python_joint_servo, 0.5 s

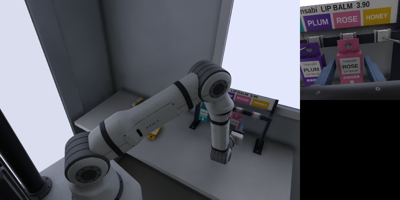R joints 27 61 108 -37 -81 7, 707 -177 971, 98 17 0, 17 -98 -1, 58. Torso joints 593. Base. Camera -60 -382 1594, 58 58 -57, 69 -72 -4
arm.servo_j([0.468, 1.057, 1.882, -0.653, -1.406, 0.129])
arm.gripper.move(0.058)
torso.move(0.593)
base.move(0.000, 0.000, 0.000)

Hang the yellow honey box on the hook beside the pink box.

arm.servo_j([0.558, 0.984, 2.089, -0.743, -1.473, -0.003])
arm.gripper.move(0.061)
